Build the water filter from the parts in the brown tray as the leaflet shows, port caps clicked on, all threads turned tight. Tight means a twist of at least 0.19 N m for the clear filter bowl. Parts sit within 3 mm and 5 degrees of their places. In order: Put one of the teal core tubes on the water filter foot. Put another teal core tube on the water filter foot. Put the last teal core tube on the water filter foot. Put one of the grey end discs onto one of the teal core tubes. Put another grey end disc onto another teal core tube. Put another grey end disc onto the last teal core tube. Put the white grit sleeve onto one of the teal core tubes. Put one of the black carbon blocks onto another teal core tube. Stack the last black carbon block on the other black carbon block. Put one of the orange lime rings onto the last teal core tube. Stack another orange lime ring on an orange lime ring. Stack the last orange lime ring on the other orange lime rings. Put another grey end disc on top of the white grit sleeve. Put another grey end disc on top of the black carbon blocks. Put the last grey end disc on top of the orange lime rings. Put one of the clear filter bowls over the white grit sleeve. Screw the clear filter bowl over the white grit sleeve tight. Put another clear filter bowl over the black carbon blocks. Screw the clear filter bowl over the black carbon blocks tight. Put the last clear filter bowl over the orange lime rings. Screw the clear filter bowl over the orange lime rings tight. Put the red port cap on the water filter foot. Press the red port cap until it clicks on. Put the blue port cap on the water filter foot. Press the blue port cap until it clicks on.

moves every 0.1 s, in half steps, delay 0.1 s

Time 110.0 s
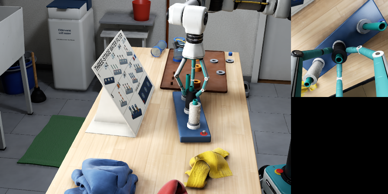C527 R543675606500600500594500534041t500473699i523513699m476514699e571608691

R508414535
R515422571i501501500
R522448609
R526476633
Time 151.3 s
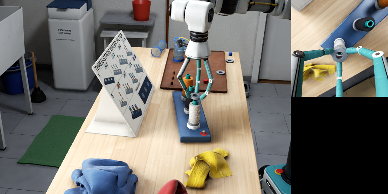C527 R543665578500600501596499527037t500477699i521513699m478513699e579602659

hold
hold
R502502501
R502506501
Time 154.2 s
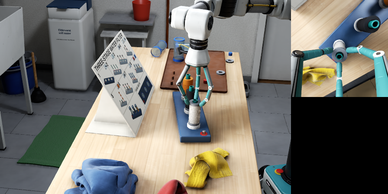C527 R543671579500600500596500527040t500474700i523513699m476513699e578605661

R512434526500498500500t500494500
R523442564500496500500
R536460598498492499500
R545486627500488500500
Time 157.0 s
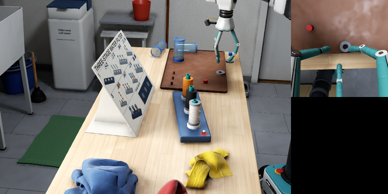C527 R591684708500600499565501576053t500468700i528516699m471516700e633617786

R508546512
R503526503
R504514500
R503504499
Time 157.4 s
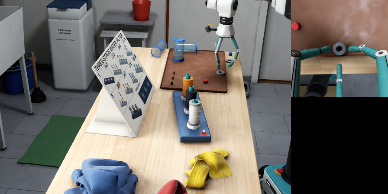C527 R593692712500600500564500577053t500468700i528516699m471516700e638618788

hold
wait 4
R499496497
hold
hold
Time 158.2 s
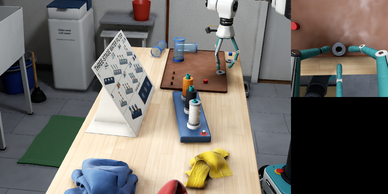C527 R593693712500600500564500577053t500468700i528516699m471516700e638618788

hold
hold
R501498498500536500500
R499500497501574498500
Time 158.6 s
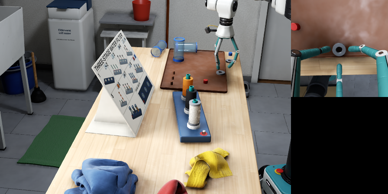C527 R592693712500600500565500576053t500468700i528516699m471516700e638618788

R496502498501606498500
R495502497501622498500
R495502497500626500500
R495502497500622500500
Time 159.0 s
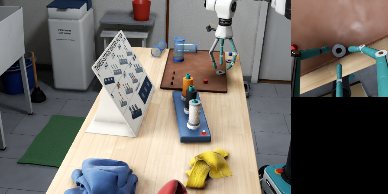C527 R592694712501600500594499534053t500468700i528516699m471516700e637618787

R496506498500590500500
R499510497500554500500
R501514498
R503518497
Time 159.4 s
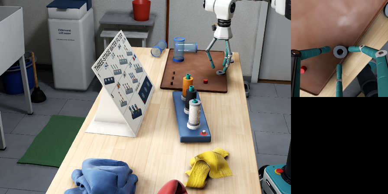C527 R591695712501600499599499489053t500468700i528516699m471516700e637619787

R503524497
R503528499
R501526498
R501520498
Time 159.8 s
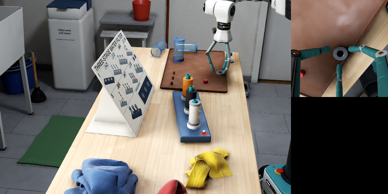C527 R591699712500600499599499486053t500468700i528516699m471516700e637619787

hold
hold
R503500499
hold
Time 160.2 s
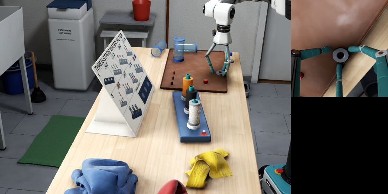C527 R591701712500600499599500486053t500468700i528516699m471516700e636620787

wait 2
Rt500503500i498499500m503499500
Rt500505500i496498500m505498500
Rt500505500
Rt500505500i496498500m504497500
Rt500505500i496498500m504497500
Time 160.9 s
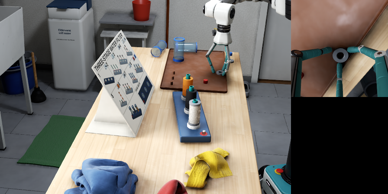C527 R591701712500600499599500486044t500472700i525515699m475515699e637620787

Rt500505500i496498500m504497500
Rt500505500i501500500m501500500
Rt500502499i498498499m504499499
Rt500505498i492495497m509495497
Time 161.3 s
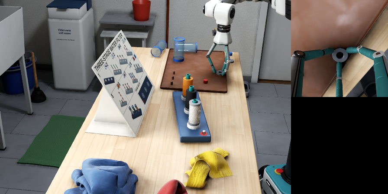C527 R591701712500600499599500486038t500477700i523514700m477513700e637620787

Rt500506498i489494497m510493497
R502496496m509494498
R502484496
R501468494i491496498
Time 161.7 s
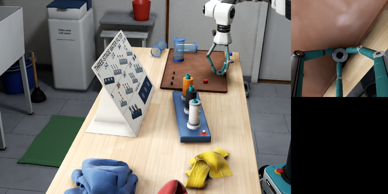C527 R591701712500600499599499486036t500477699i522513699m478512699e637620787

R498444486
R492426474e474486490
R481416447e439482474
R467414419
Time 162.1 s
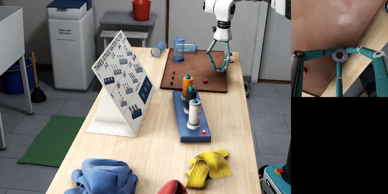C527 R590696711500600499599500486037t500477699i522513699m478512700e635619787

R458422395
R453434379
R451444369
R450452366
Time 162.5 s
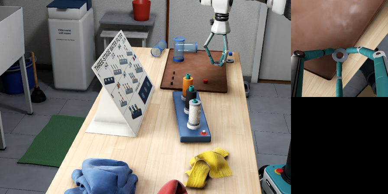C527 R584683697500600499599500486036t500477699i522513699m478512700e618616778

R447458363e381476390
R449460364e394474387
R449460364e404472383
R448460366i492495498m510496497e415472379
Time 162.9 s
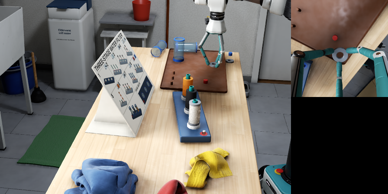C527 R575676677501600500599499486036t500477699i522513699m478512700e597612762

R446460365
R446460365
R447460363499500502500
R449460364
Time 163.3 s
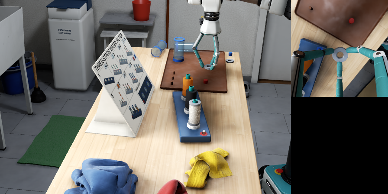C527 R567671659501600500599499486036t500477699i523513699m478513699e583608742

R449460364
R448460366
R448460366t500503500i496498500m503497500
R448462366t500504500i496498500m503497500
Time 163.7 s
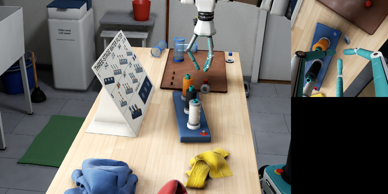C527 R557665636501600500599499486020t500483698i515509697m487509697e575604722

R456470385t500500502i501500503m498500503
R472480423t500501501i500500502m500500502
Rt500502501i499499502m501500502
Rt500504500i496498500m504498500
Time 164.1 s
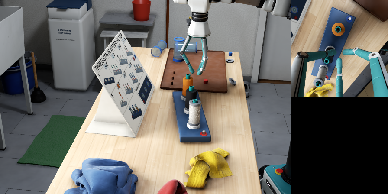C527 R549660618501600500599499486018t500485699i514508699m487507699e572601702

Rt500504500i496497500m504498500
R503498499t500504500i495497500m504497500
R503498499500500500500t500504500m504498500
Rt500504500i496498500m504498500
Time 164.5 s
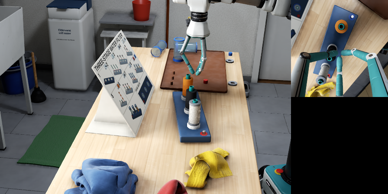C527 R548659617500600500599499486009t500489699i510505699m491505699e572601701

Rt500504500i495497500m504498500
R505500503t500495500i504502500m495503500
R513502510t500489500i510506500m490506500
R523508526500498500500t500484500i514508499m486508500
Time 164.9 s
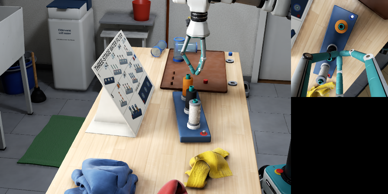C527 R548660617501600500599499486002t500492699i506503700m494504700e572601701

R535514543500492500500t500483500i515509500m485508500
R548520562500484500500t500485500i514508500m487508500
R564528580500470500500i509505500
R574534596500460500500
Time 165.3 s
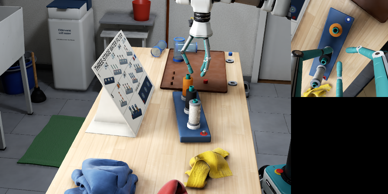C527 R552662622500600500599500489044t500471699i524514700m476514700e573602708

R582536604500452500500
R585538608500448500500m499500500
R586538608503446499500
R587538611503446499500
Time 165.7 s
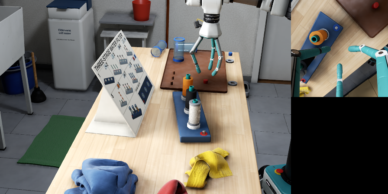C527 R564667637500600499599500512053t500467699i528516699m472517700e576606725

R587538611503446499500
R586538610501446498500
R586538610501446498500
R586538610501446498500e572524615
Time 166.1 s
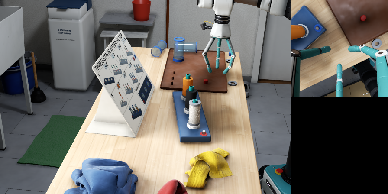C527 R577673654500600500592501540053t500467699i528516699m471517700e583611742

R586538608500446500500e582524613
R585542606500448500500e592522615
R581548601500452500500
R571554590503458499500
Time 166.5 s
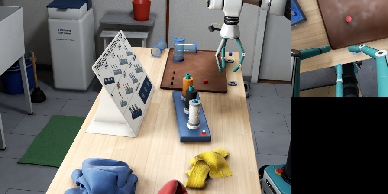C527 R590680671499600499577501564053t500467699i528516699m471517700e594615759

R555560567503470499500
R539560545503482499500
R522552524
R511540510500496500500
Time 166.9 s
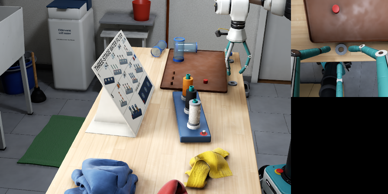C527 R600689683500600500564500577053t500467699i528516699m471517700e606619771

hold
hold
R503502497
hold
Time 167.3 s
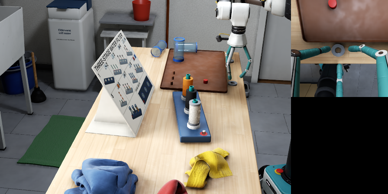C527 R601694684500600500562500578053t500467699i528516699m471517700e609621772

hold
hold
R500508496
R497518492
R498532490
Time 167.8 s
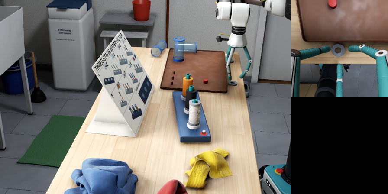C527 R601695684500600500562500578053t500467699i528516699m471517700e608621772

R499540493
R502538496
R503530499
R503518499
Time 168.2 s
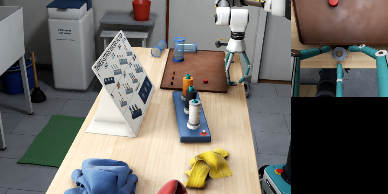C527 R600700683500600500562500578053t500467699i528516699m471517700e607623771

hold
hold
hold
Rt500503500i498499500m502499500
Rt500505500i496498500m504497500
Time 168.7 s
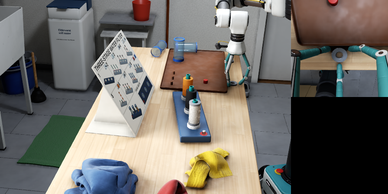C527 R600702683500600500562500578053t500467699i529516699m472516699e608624771

Rt500505500
Rt500505500i496498500m504498500
Rt500505500i496498500m504498500
Rt500505500i496498500m504498500
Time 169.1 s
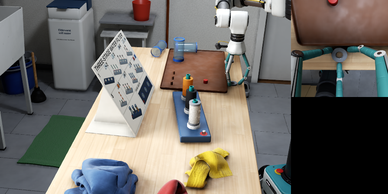C527 R600702683500600500562500578044t500474699i525514699m474515699e608624771

Rt500505500i496498500m504498500
Rt500501500i496498500m504498500
Rt500502499i497498499m503498499
Rt500506498i492495498m509495498
Rt500507498i492495498
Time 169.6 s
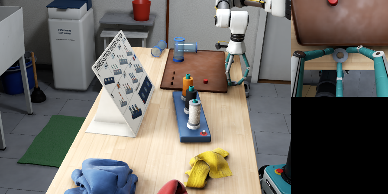C527 R600702684500600500562500578039t500477700i523513700m476514700e608624771

R502494496i492495498m509495498
R502486496
R502478496
R503472499
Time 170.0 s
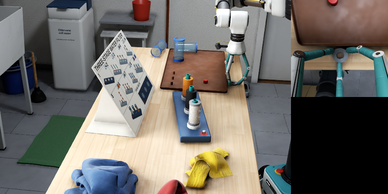C527 R600702683500600500562500578037t500478699i522513699m477513699e607624771

R503476499
hold
hold
hold
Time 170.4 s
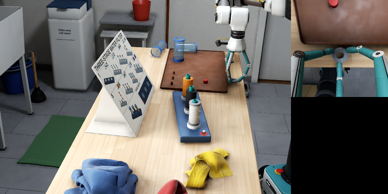C527 R600698683500600500562500578037t500478699i522513699m477513699e608623771

hold
R495492487
R488486474e479492479
R472476456e460488464
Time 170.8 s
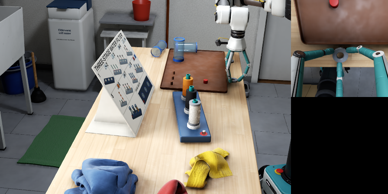C527 R600698683500600500562500578037t500478699i522513699m477513699e607623771

R460468439
R448456421
R438448405
R430442395
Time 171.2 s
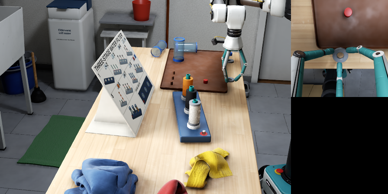C527 R595694676500600500562500578037t500478699i522513699m477513699e599621764

R428440389500500500500
R426440389
R428440389
R426438389e448466394
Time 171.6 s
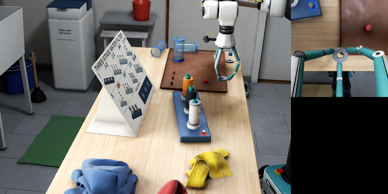C527 R581684658501600500562500578037t500478699i522513699m477513699e586618748

R426438389
R426438389
R428440389
R426440389
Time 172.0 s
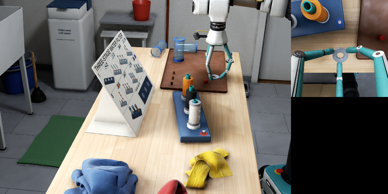C527 R569675641501600500562499578037t500478699i522513699m477513699e577613731

R428440389
R426438389
R428440389
R429446392
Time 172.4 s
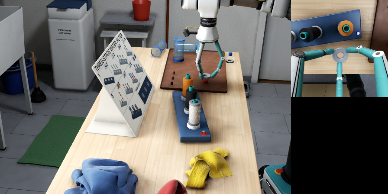C527 R557666625501600500562499578037t500478699i522513699m477513699e573608713

R432456396
R442482411
R455506431
R474522457
